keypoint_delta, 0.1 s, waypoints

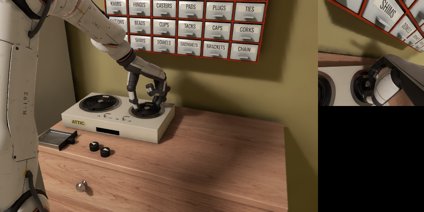R -43 416 900, 0 100 2, 86 -1 51, 60, tips 20 25 176, 33 107 178, 8 107 177, -14 57 92, -30 56 83. Base. Camera 505, 0 43 90, 100 0 0

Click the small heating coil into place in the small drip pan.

R499490499497501496508500502t501497500i500503501m501503501r500500502l500500501 B500500500
